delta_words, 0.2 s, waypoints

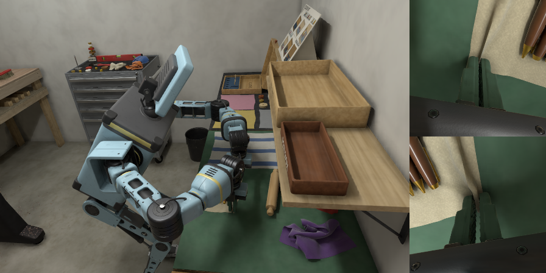R 44 816 791, -1 100 0, 96 1 -28, 7. L 91 817 975, 1 100 0, -98 1 21, 2. Base. Camera 833, -4 52 86, 100 8 0

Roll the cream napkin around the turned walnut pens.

R right 16 away 1 ccw 3 open 1 L right 8 away 4 ccw 1 close 2
